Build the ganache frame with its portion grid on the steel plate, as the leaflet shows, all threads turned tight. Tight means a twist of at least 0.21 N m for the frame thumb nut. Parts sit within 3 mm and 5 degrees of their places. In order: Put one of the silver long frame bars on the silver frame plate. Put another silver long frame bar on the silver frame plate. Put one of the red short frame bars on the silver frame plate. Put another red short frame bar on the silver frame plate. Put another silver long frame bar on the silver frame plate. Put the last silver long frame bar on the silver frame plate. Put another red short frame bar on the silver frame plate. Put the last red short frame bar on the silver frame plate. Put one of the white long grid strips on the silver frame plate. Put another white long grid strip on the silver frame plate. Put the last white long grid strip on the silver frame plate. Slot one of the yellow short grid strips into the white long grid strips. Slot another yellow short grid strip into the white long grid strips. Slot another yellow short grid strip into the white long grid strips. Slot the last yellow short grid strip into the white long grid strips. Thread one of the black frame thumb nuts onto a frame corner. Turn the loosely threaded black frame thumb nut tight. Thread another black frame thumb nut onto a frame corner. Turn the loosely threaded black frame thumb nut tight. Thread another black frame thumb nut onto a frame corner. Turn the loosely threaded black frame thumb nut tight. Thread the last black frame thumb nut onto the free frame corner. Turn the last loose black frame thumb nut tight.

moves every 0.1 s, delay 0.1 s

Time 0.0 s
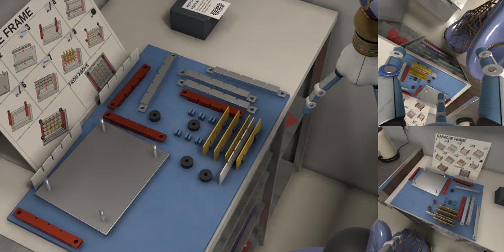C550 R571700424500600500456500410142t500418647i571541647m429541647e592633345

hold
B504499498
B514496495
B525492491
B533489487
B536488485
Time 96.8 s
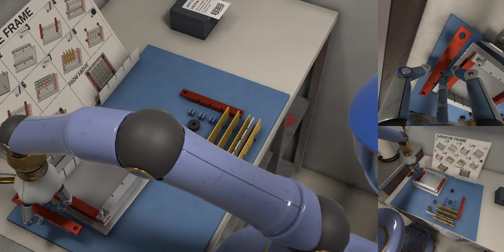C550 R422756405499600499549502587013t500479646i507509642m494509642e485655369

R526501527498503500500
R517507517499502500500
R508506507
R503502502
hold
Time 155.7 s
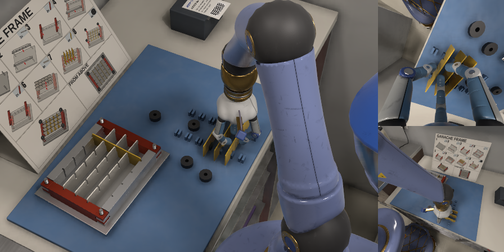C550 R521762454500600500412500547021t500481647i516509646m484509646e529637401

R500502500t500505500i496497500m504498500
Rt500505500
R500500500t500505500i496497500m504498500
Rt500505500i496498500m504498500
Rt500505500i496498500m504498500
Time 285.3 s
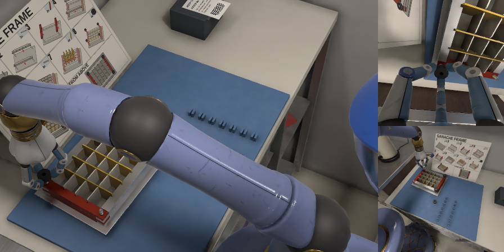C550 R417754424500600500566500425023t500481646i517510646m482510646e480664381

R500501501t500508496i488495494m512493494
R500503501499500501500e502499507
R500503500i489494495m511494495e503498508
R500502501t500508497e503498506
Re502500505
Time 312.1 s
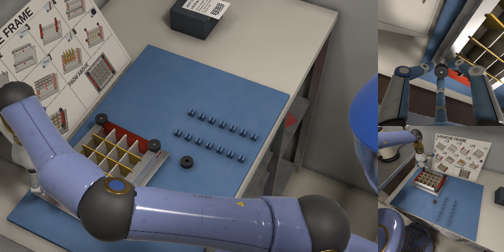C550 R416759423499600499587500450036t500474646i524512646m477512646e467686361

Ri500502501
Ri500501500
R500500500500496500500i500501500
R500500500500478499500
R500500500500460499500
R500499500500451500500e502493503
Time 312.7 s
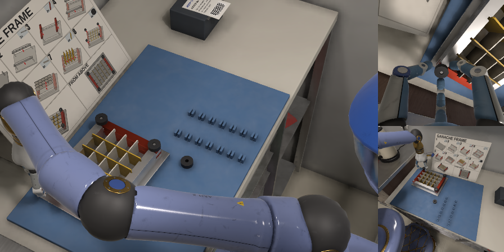C550 R416759424500600500595500469039t500472647i524514646m476513646e468685362

R500499500500450500500
R500500500500451500500
R500500501500450500500e502493504
R501500500499450500500
R500500499499450500500
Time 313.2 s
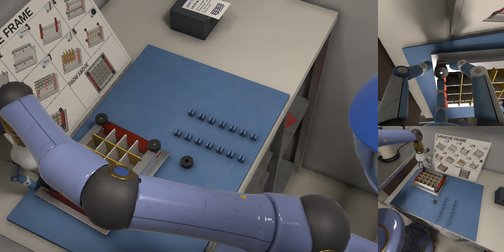C550 R416759424500600500587500549039t500472647i524514646m476513646e469682363

R500499500500450500500e502494504
R500499500500455500500
R500500500500472500500
hold
hold
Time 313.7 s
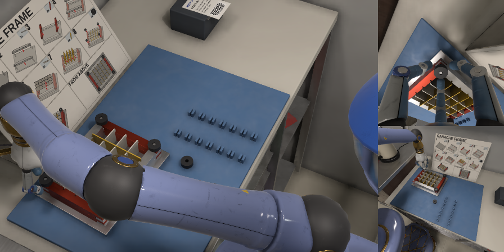C550 R416759424500600500527500596039t500472647i524514646m476513646e470679365

hold
R501499500500499500500
R501500499t500503500i498499501m502500501
R501500499500499500500t500509500i493496501m506497501
Rt500512500i490494500m510495500
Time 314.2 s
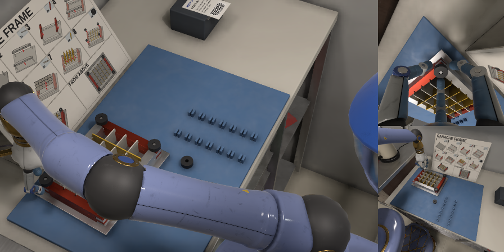C550 R416759423500600500525500597039t500472647i524514647m476513646e470678365

Rt500504499i495497498m505497498
Rt500507497i491495495m509495496
Rt500510494i487492492m512493493
Rt500509496i489493494m510494495
Rt500507497i491495496m507496497
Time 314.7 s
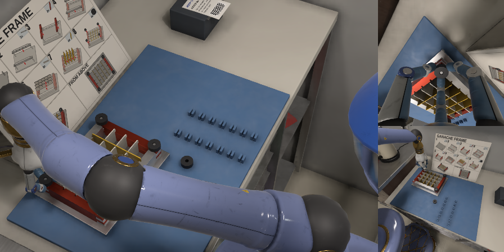C550 R417759423500600500524500597024t500480646i518510646m483510646e470678365

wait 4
R501498501
hold
hold
R501498500500506500500t500509496i489494495m509495495
R500498500500512500500t500510496i488493494m511494495
R500498500500514500500i487493494
R501498501500514500500m510493495
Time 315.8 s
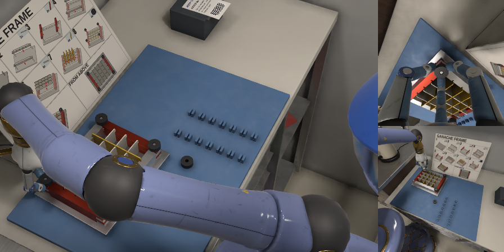C550 R417759423500600500537500593023t500480646i519508646m484511646e470679365

R501498501500514500500i486495494m510492495
R501498500500514500500
R500498500501514501500i485498494m508490495
R500498500501515501500
R501498500500515500500i484500494m507488494e498504497
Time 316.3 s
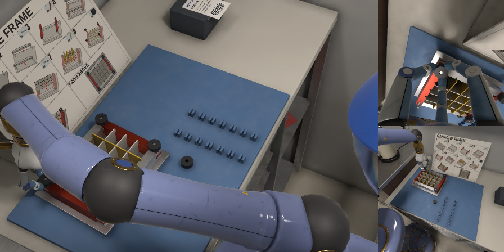C550 R416759423500600500560500580023t500481646i519506646m485512646e470679364

R501498500500514500500
R501498500500510500500i483503494m506486494
R501498500500507500500
R501498500500506500500i482505494m505483494
R501499500500500500500
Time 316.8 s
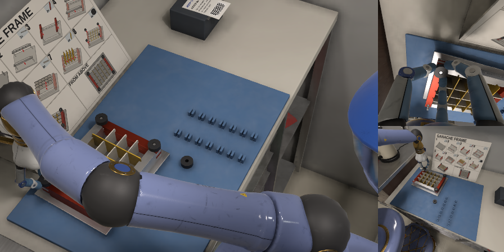C550 R417759424500600500573501569023t500480646i517509646m485513646e469681364

hold
Rt501511495i490495495
R500500499500500500500
hold
R499500499500501500500i491494496
R499500499500505500500
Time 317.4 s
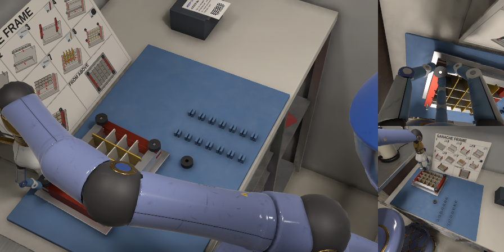C550 R417759424500600500571501571023t500480646i514512646m484511646e469681364

R500500499500511500500
R500500499500514500500i492493496m505485494
R499500500500515500500
R499500501500512500500t500512495i489494495
R500500501500508500500i487492493m508496496
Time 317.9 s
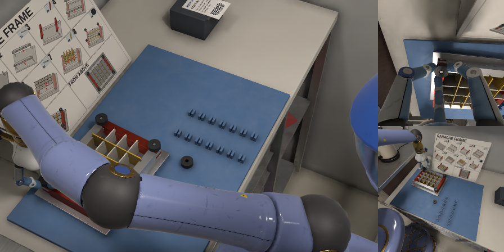C550 R417759423500600499584500555023t500481646i518511646m482503645e469681363

R500500501500506500500t500510495m509497496
R500500501500506500500
R500500502500506500500i487492494m509497497
R500500502500506501500
R499500502500508501500
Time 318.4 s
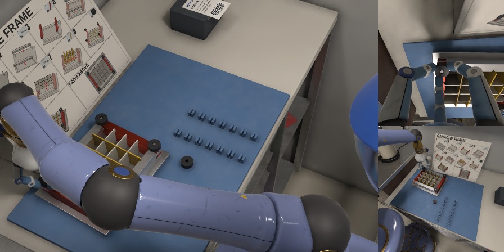C550 R417759423500600499588501547023t500481646i519510646m483506645e469681363

R499500502500512500500m508497497
R500500502500515500500
R500500502500515500500i485493493m509496495e499505497
R501500501500515500500
R501500501501515500500i486496494m511494495
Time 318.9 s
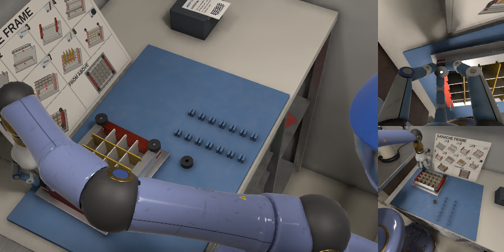C550 R416758423499600499596501527023t500481646i519508646m482509646e468682363

R501500501501514500500
R501500501500514500500i485499494m510492495
R501500501500515500500
R501500501500515500500t501509496i483501494m509490495
R501500501500510500500
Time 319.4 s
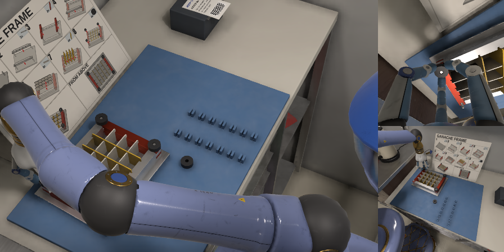C550 R416759423499600500600501501023t500481645i520505646m484512646e468684362

Rt501509496i482504494m508488495
hold
R500500500500500500500t501509496i481505494m508486494
hold
hold
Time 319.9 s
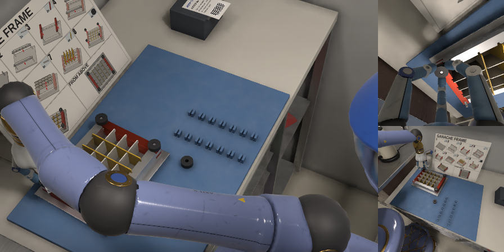C550 R416759423500600499600500496023t500481646i518509646m483511646e468684362

hold
Rt501510496i486496494m509490495
Rt501509496i487495494m511495495
R501500500500504500500t501511495i485493492m513495494
R501499500500508500500t501511495i485492492m514495494
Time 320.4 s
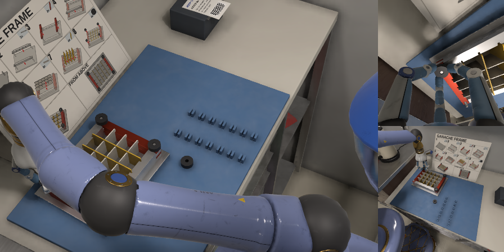C550 R416759423499600500600501494022t500482645i516513646m482506645e468684362

R501499501500508500500t501511495
Rt501511495
R501500501500502500500
hold
Rt501511495i483492492m513495494
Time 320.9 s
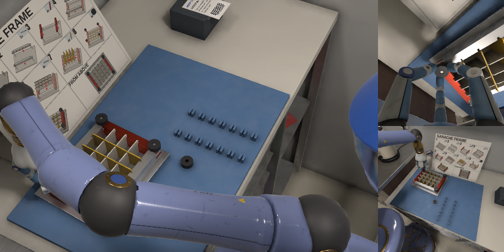C550 R416759423499600500599501487022t500482645i517511646m483507645e468684362

R501500501500504500500
R501500501500508500500
R501500501500508500500
hold
hold
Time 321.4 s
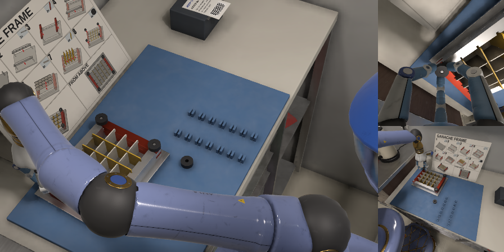C550 R416759423499600500598501479022t500482645i518510646m484509645e468684361

R501500501500502500500
R501500501500506500500t501511495i483493492m512495494
R501500502500509500500
R501500502500507500500
hold
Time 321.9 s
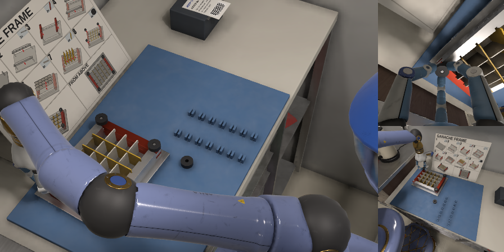C550 R416759423499600500596501471022t500482645i519510647m485510645e468684361

Rt501511495i481494491m511493494
hold
R502500501500502500500
R502500501500506500500
R501500502500509500500t501511495i481495491
R502500502500507500500t501511495
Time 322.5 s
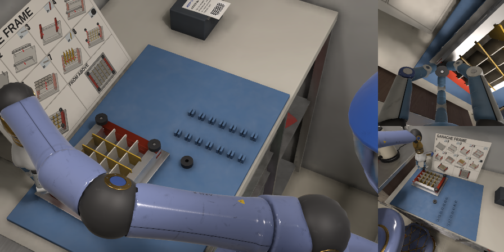C550 R416759423499600500593501464023t500482645i519509646m485511645e468685361

Rt501511495i480496491m510491494
Rt501511495i480496491m512491494
R501499500t501511495
R501499500500502500500t501511495m512490493
R501500500500506500500t501511495i481497492
